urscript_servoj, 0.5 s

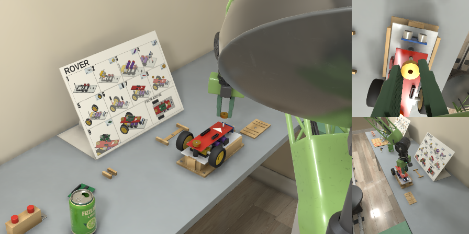R joints 8 40 95 0 45 -157, 891 -124 918, 0 0 -100, -52 -85 0, 24. Torso joints 570. Base. Camera -384 533 1794, 79 -31 -53, -34 -94 4
servoj([0.1470, 0.6974, 1.6515, -0.0039, 0.7896, -2.7351])
rq_move(196)
set_torso([0.570])
set_base([0.000, 0.000, 0.0000])

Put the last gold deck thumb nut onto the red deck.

servoj([0.1462, 0.7088, 1.6649, -0.0038, 0.7647, -2.8042])
rq_move(254)
set_base([0.000, 0.000, 0.0001])
